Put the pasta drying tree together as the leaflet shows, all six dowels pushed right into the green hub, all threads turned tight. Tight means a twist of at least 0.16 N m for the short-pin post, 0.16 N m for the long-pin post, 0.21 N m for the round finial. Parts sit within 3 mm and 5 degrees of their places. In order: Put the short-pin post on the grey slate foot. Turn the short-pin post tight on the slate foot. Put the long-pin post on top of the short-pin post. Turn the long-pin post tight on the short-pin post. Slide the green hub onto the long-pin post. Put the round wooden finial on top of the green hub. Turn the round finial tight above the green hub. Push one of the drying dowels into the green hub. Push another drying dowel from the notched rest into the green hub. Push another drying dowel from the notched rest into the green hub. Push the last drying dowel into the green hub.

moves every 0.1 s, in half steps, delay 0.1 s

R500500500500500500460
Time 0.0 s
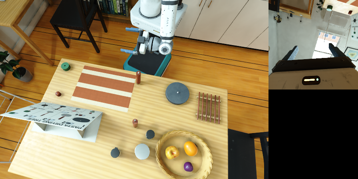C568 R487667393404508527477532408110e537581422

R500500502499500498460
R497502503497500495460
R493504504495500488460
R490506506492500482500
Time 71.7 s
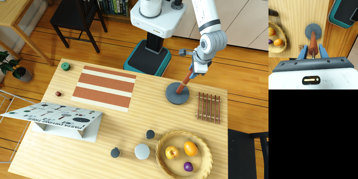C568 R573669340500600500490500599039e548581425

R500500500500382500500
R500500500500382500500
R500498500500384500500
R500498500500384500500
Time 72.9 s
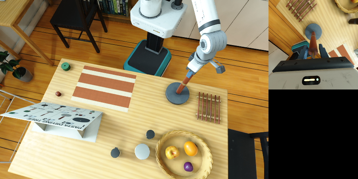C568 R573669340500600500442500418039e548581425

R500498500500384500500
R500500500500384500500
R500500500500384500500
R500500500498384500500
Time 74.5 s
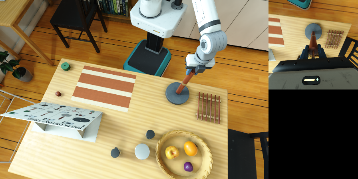C568 R573669340500600500600500496029e548581424

R500498502500504500500
R500498502500540500500
R500498500500580500500
R500498500500606500500
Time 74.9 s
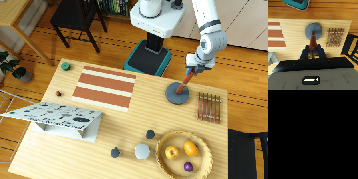C568 R573669340500600500596500471029e548581425

R500498500500612500500
R500498500500614500500
R500498500500614500500
R502498500500612500500
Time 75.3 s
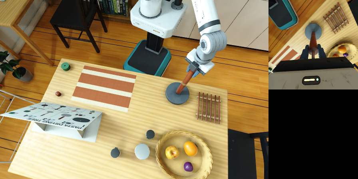C568 R573669340500600500548500412029e548581424

R502498500500612500500
R502498500500612500500
R500498500500614500500
R500498500500614500500
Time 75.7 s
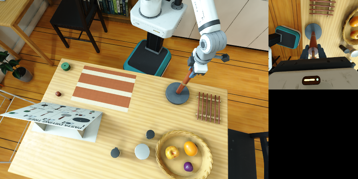C568 R573669340500600500473500404029e548581425

R500498498500614500500
R502498499500612500500
R500498498500612500500
R500498500500612500500
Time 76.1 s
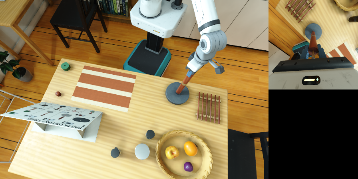C568 R573669340500600500413500451029e548581425

R500498500500614500500
R500498498500614500500
R500498498500614500500
R500498498500612500500
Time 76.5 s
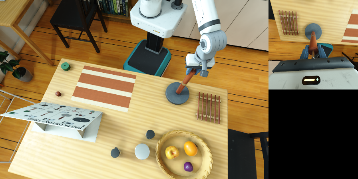C568 R573669340500600500404500527029e548581425

R500500500500612500500
R498500500500612500500
R498498500500610500500
R499498498500590500500
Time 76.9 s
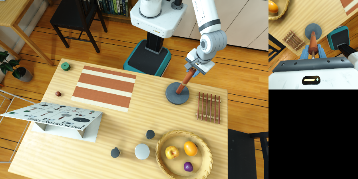C568 R573669340500600499449501586029e548581425

R498498500500564500500
R498498500500548500500
R498498500500542500500
R498498500500528500500
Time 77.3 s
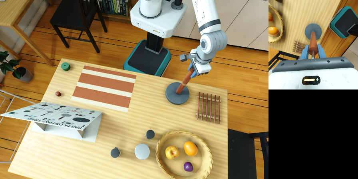C568 R573669340500600499485501599029e548581425

hold
R498498500500504500500
hold
hold
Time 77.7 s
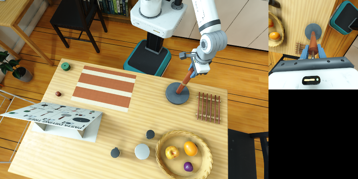C568 R573669340500600499491501600029e548581425

R498498500500500500523
hold
hold
hold
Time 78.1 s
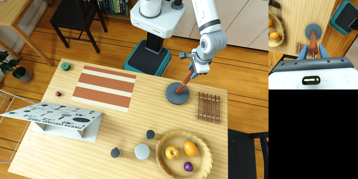C568 R573669340500600499491501600049e548581425

hold
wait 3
R500490500
R500476498
R500450498
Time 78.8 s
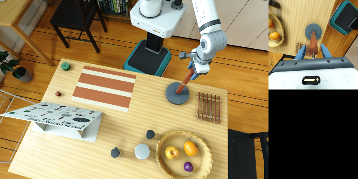C568 R573668340500600499491501600052e548580425

R499432496500500500530
R483422487496498499500
R461430474490498498500
R435474457484496496500
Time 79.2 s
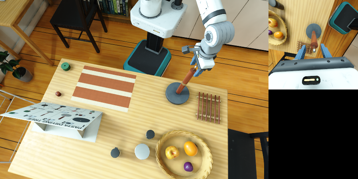C568 R571655338500600498490502599061e545578427

R419524446480496497500
R409556444480494499500
R406558447477494500500
R401554452477494500500
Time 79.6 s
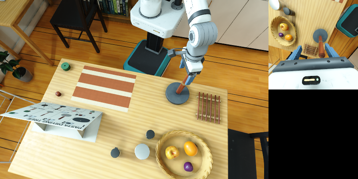C568 R555659328502599485487515598082e538578426

R397554458477496502500
R394552463478496505500
R394550469477496509500
R390546476477496511500
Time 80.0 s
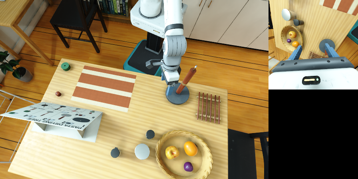C568 R534670320501595470483529594082e530580423

R389544482477496511500
R386542488479496511500
R384540493480496514500
R384538502482496516500
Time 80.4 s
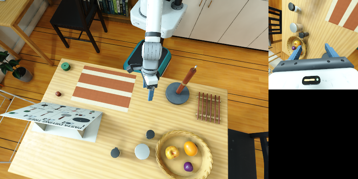C568 R512678316496590456478542588082e522581423

R384536510483498516500
R385534516485498517500
R384532520487498517500
R384530526489498518500
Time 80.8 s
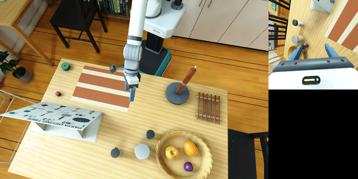C568 R489686318487583446471548583082e513582423

R386530535491500518500
R387530540493500519500
R388530544497500520500
R389530548499500520500
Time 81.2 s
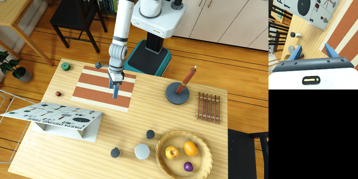C568 R466692325477578442464549580082e504584424

R389530555499500518500
R390530559501500519500
R391528563504500517500
R397528567506502516500
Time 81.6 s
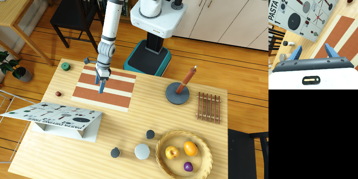C568 R445698336467575442458543580082e494587426

R400530570508502517500
R403532575511502515500
R404532577511500513500
R410534580514500512500
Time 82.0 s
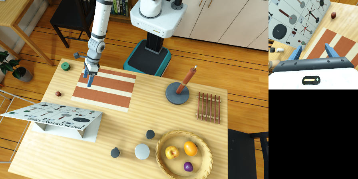C568 R425704350459574447454534582082e484590429

R413534581514500512500
R417534584514502512500
R418534589516502510500
R423534592516500510500
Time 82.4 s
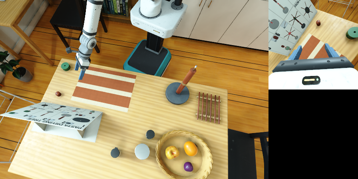C568 R408711366453575454452522585082e474593434

R427534595516500508500
R432536598515500508500
R432534598515500508500
R441534594515500506500
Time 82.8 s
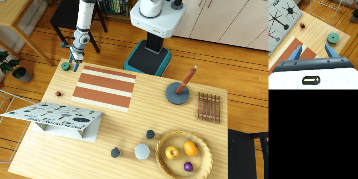C568 R394718385449577462451510587082e465597440

R448532584513500505500
R457534557511500505500
R463536532
R473530510504502501500
